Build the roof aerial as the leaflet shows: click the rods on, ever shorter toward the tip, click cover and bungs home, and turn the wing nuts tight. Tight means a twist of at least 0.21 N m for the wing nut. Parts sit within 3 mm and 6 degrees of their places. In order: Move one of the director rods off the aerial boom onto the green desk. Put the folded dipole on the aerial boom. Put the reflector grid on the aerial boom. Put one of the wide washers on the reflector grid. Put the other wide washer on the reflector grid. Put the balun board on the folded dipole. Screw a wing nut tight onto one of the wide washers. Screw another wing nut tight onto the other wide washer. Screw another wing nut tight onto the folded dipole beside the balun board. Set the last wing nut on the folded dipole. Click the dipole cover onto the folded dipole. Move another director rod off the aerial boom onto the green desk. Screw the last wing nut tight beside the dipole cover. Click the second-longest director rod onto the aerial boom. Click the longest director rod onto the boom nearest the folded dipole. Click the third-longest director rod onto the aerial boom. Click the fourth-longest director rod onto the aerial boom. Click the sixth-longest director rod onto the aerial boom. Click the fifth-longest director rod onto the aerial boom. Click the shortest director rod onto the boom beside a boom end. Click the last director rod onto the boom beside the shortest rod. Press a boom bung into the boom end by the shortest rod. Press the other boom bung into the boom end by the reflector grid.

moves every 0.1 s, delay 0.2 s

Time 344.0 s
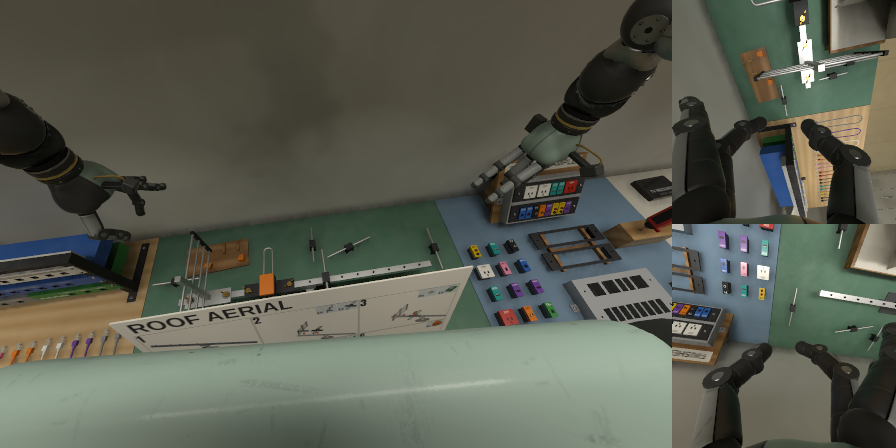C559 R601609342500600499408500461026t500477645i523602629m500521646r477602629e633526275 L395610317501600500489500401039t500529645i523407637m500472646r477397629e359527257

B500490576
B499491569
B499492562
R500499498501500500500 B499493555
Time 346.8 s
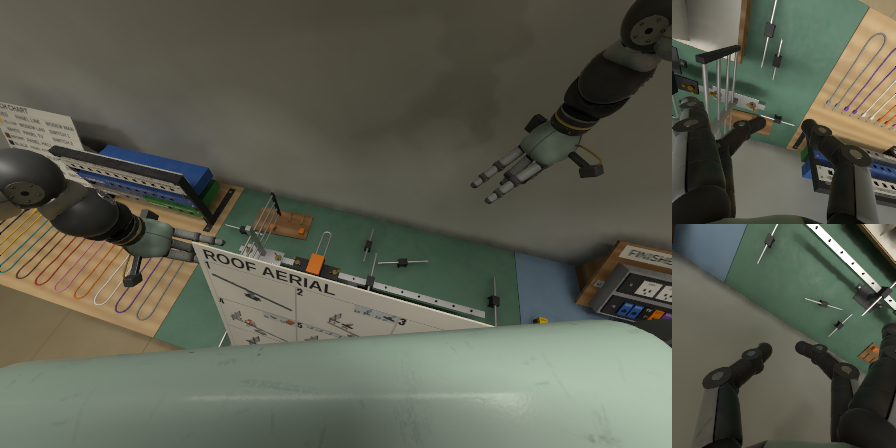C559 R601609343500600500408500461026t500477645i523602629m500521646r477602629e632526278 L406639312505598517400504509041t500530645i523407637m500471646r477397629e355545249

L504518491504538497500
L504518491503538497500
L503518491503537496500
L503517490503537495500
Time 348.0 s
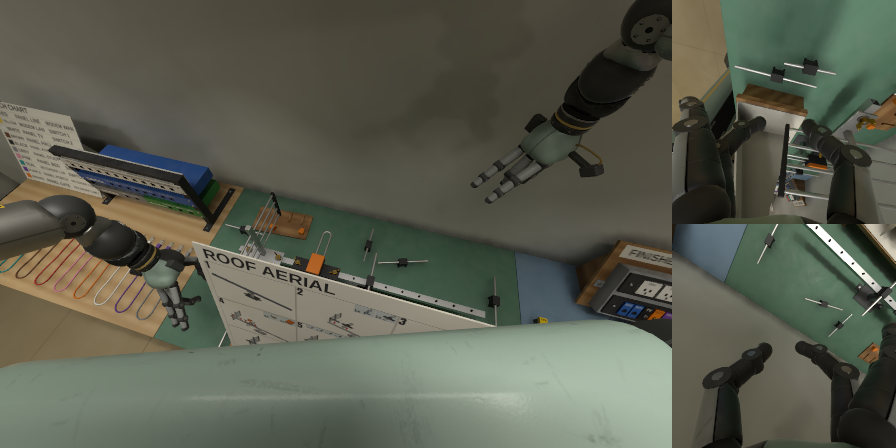C559 R601608343500600500408500461026t500477645i523602629m500521646r477602629e632526278 L411665299535593487518507598041t500530645i523407637m500471646r477397629e356553253

L505554488501502500500
L505547492
L504539496e510524513
L503527498
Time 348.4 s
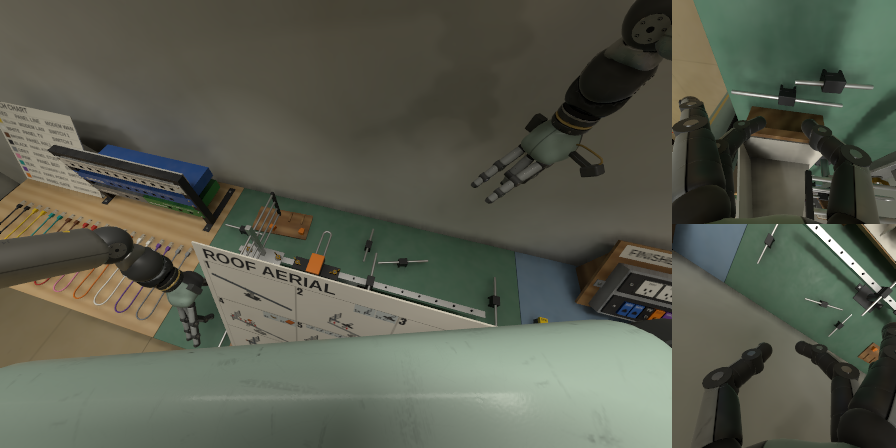C559 R601608343500600500408500461026t500477645i523602629m500521646r477602629e632526278 L413688292535592484527507596041t500530645i523407637m500471646r477397629e359563262

L502518498
L501508499
hold
L500499499
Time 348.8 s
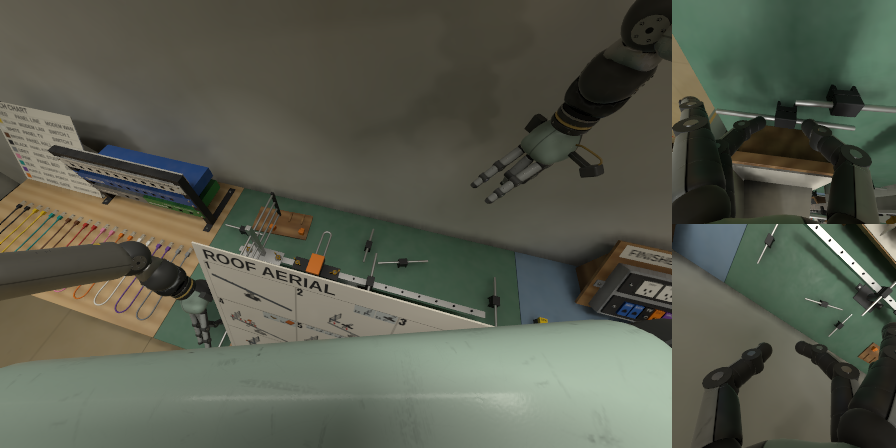C559 R601609342500600500408500461026t500477645i523602629m500521646r477602629e632526278 L415699292535592484527506596041t500530645i523407637m500471646r477397629e363571266

hold
L500500499
L502504500
L504509500500501500500t500498500i500491492m500501500
L506513499499502500500t500497499i500491493m500504499
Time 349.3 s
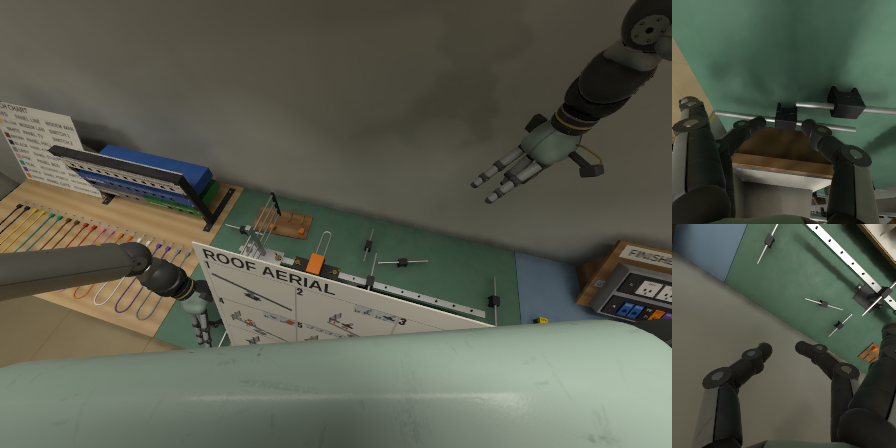C559 R601609343500600500408500461026t500477645i523602629m500521646r477602629e632526278 L415699292535592485527506596041t500530645i523407637m500471646r477397629e363571266

L506514498499503500500t500494499i500495496m500509498r500503503
L506513498t500497500i500494495m500502500r500500499
L504511497t500496501m500503501r500500499
L503507498t500496500m500502501r500498498
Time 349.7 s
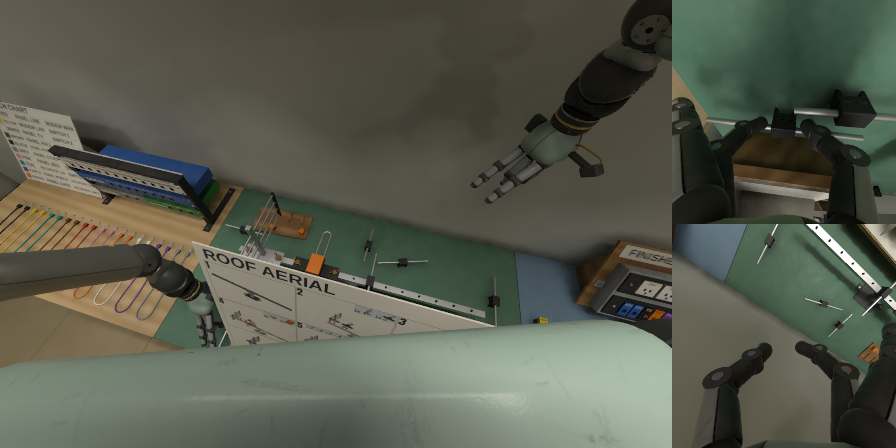C559 R601609343500600500408500461026t500477645i523602629m500521646r477602629e632526278 L417704292535592483529507595035t500528644i523401632m500475646r477398630e366575270

L501503498t500496500
Lt500495500m500505500
L500500498500501500500t500499500m500501500
Lt500497499i500501500m500505498r500502502
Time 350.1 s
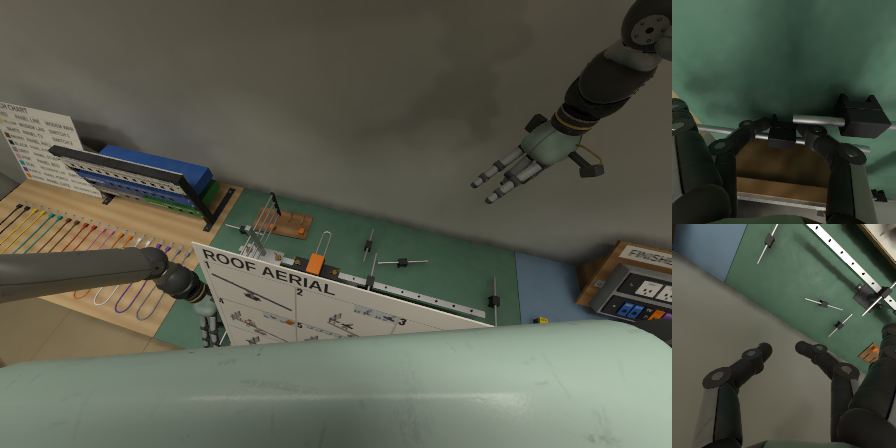C559 R601609342500600500408500461026t500477645i523602629m500521646r477602629e632526278 L418708291535592483530507595029t500524645i523398630m500478646r477397629e367577271

Lt500494498i500504503m500510497r500506505
Li500506505m500511496
L500494498i500506505m500509497r500506505
L500487498i500506505m500507498r500506505
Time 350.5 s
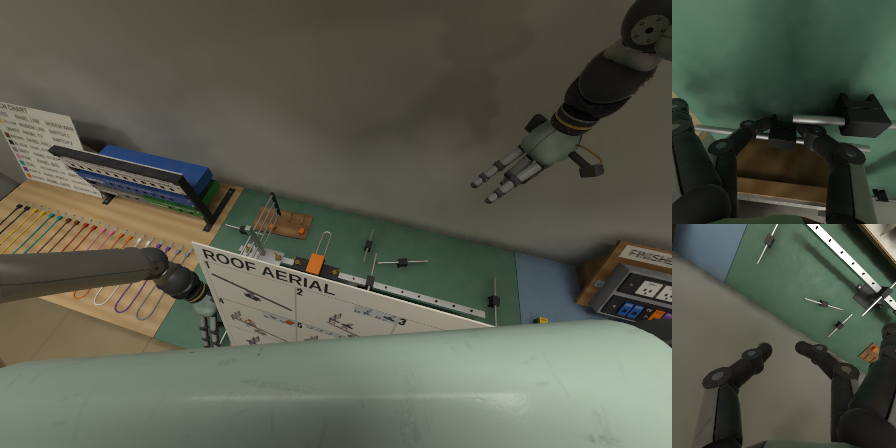C559 R601609342500600500408500461026t500477645i523602629m500521646r477602629e632526278 L418708291535592483530506595026t500523645i523400631m500479646r477399630e367577271

L498478500t500497499i500506505m500503499r500506505
L496471501i500506504r500507505
L489472503500499500500i500502502m500504499r500502502
L480479506i500499499r500499499
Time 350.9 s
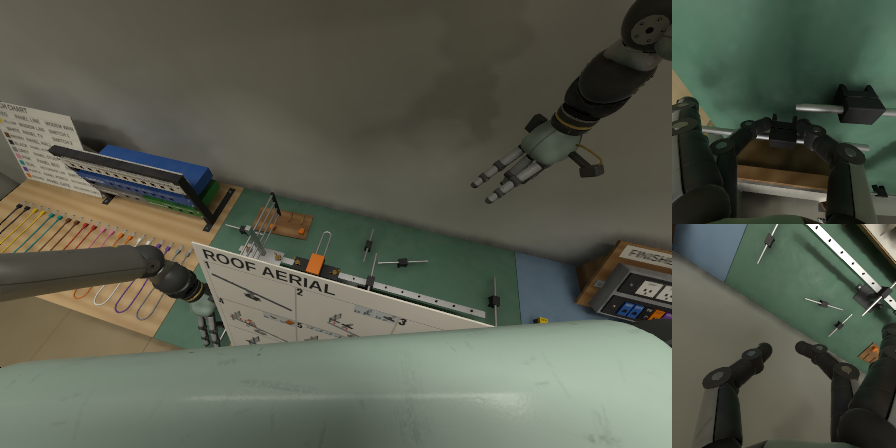C559 R601609342500600500408500461026t500477645i523602629m500521646r477602629e632526278 L418702291534592483530507595026t500523645i523406636m500479646r477406636e365574269

L469490510500499500500i500499499r500499499
L460500513500498500500i500499499r500499499
L457507513500498500500i500501500r500501500
L459511513500498500500i500502501r500502501
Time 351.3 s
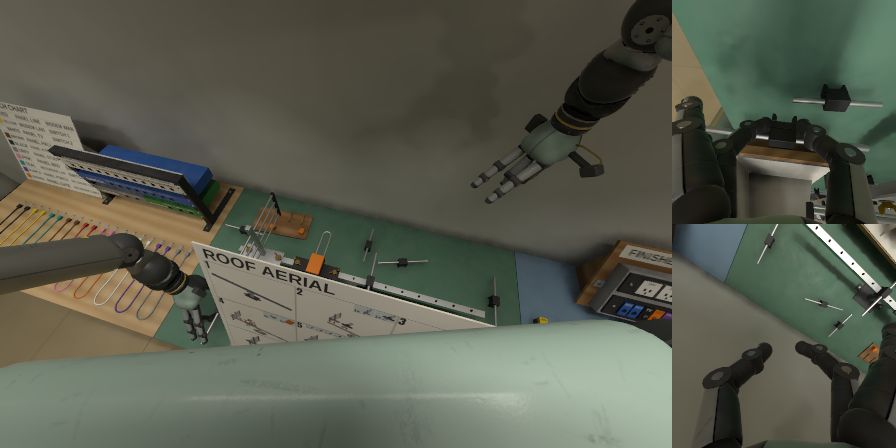C559 R601609343500600500408500461026t500477645i523602629m500521646r477602629e632526278 L409694294534592483529506595027t500523645i523408638m500478646r477408638e361568265

L467514510
L477515507
L488515503
L497512500e507506511
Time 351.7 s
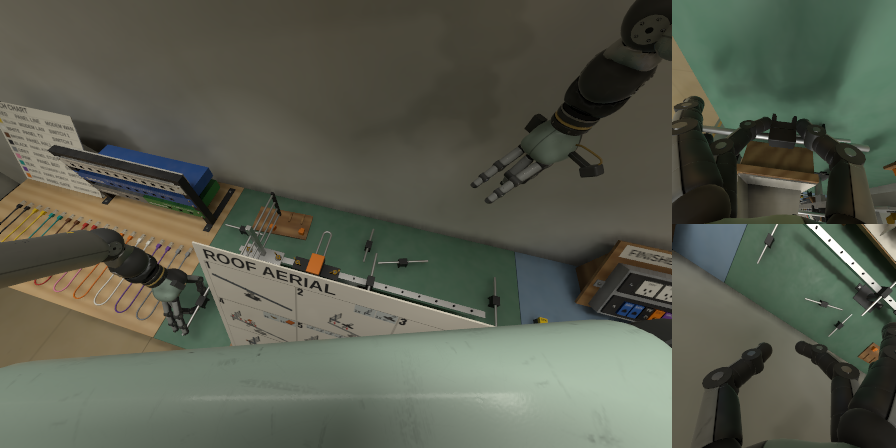C559 R601608343500600500408500461026t500477645i523602629m500521646r477602629e632526278 L393698300535592484527507596027t500523645i523410638m500478646r477409638e363570266

L500507499e504503506
Le502502502
hold
hold
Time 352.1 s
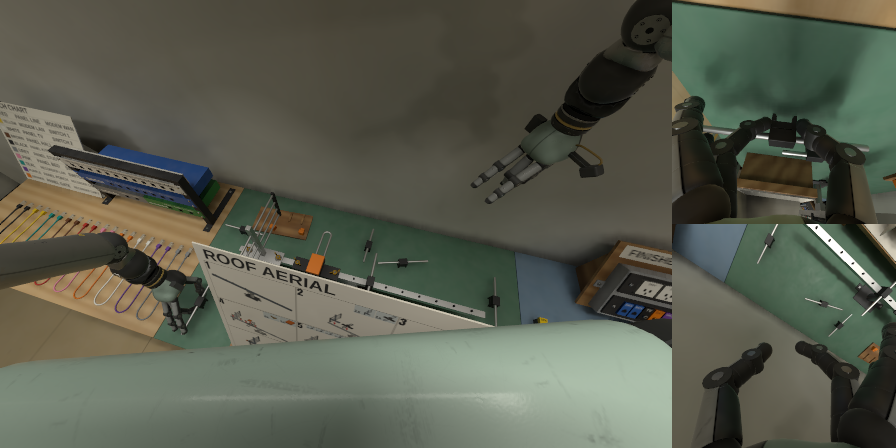C559 R601609342500600500408500461026t500477645i523602629m500521646r477602629e632526278 L390704301535592484527507596027t500523645i523410638m500478646r477410638e365573269

L500500499
L500502500
L499503502
L499504501
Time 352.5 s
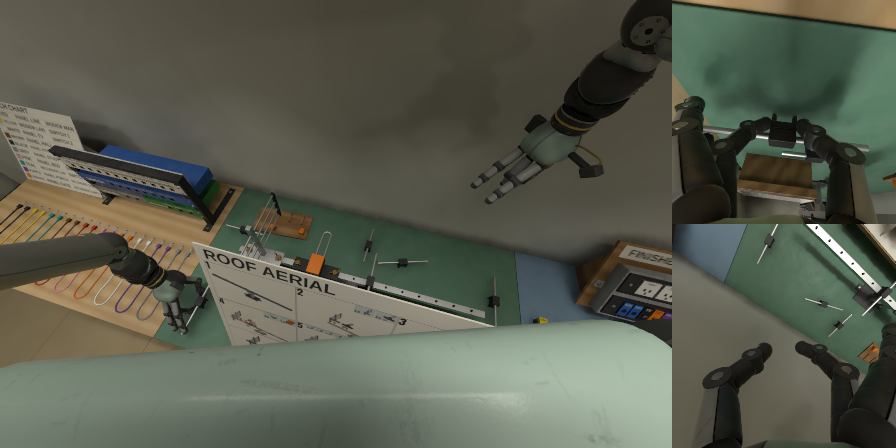C559 R601609342500600500408500461026t500477645i523602629m500521646r477602629e632526278 L389704301535592484526507596027t500523645i523410638m500478646r477410638e365573269

L500504500
L500504499
L500504499
L500504499
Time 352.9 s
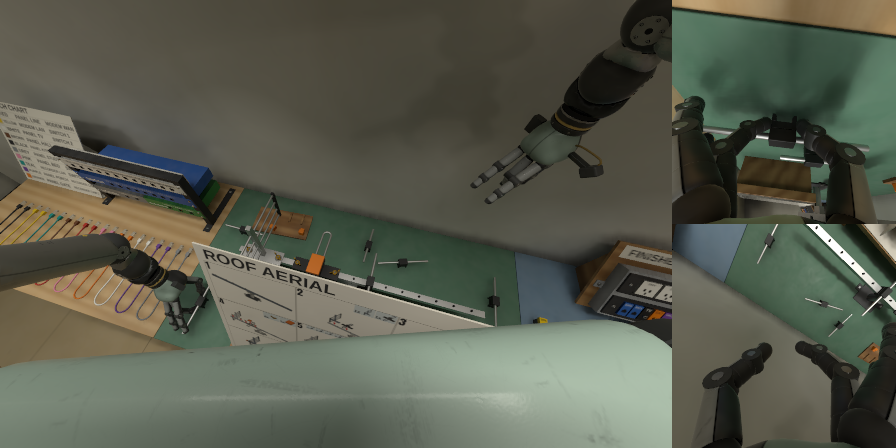C559 R601609342500600500408500461026t500477645i523602629m500521646r477602629e632526278 L389706301535592484526507596027t500523645i523410638m500478646r477410638e366575270

L500503499
hold
L500499499t500497499m500506499
Lt500496499i500502501m500507498r500502501
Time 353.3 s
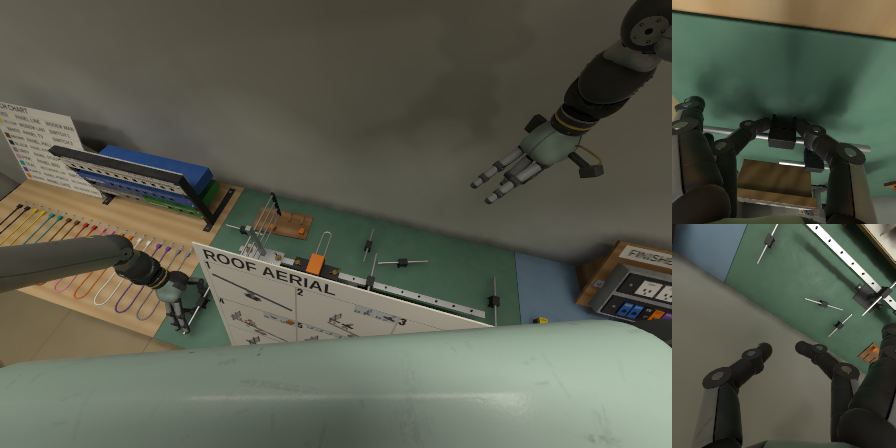C559 R601609342500600500408500461026t500477645i523602629m500521646r477602629e632526278 L389708301535592484526507596026t500523644i523410638m500478646r477410638e367576271

Li500503502r500503502
Li500503502r500503502
Lr500503502
hold
Li500501501m500506499
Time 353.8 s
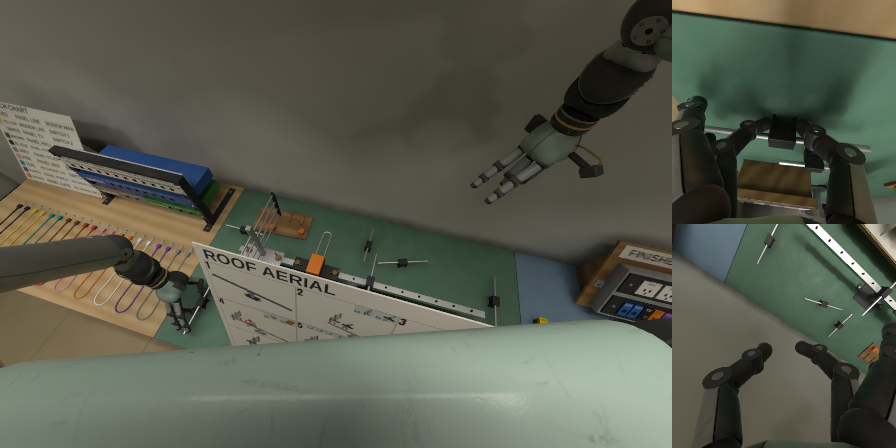C559 R601609342500600500408500461026t500477645i523602629m500521646r477602629e632526278 L389708301535592484526507596026t500523644i523412640m500479646r477412640e367576271

Lt500498500m500503500r500500499
Lt500501500i500499500m500499500r500499499
L500498499i500500499
Lt500501500r500499500
Lt500501500m500499500
